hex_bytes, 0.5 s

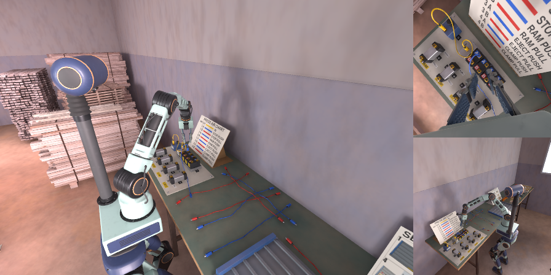R -148 608 1232, -2 97 25, 100 0 9, 28. Base. Camera 818, -1 43 90, 100 2 0

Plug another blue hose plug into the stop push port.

26284D8A581537A755CC7800800800
